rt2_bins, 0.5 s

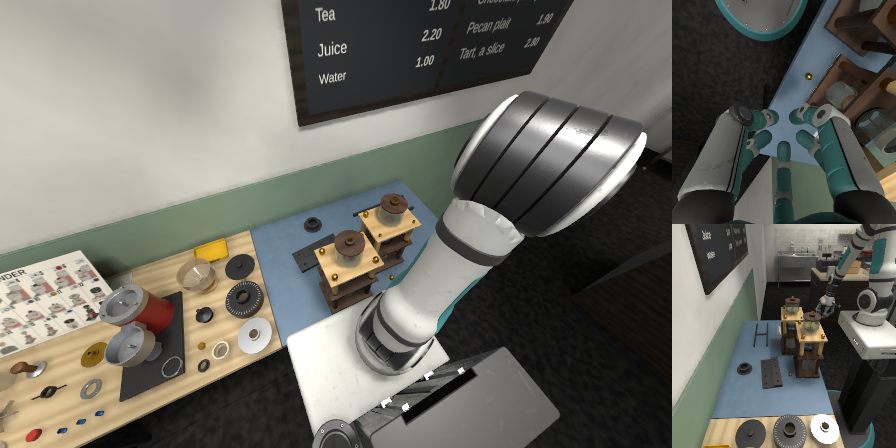R 197 -304 265, 16 -6 -99, 88 -44 17, 32, tips 0 -24 147, 23 -8 147, 14 19 146, -14 20 146, -23 -7 146. Base. Head -25 52. Camera 8 154 972, 56 -26 -79, -42 -91 0

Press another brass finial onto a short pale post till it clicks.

0 146 131 70 145 117 63 203 128 128 128 128 128 128 128 128 128 128 128 128 128 128 128 128 128 128 128 128
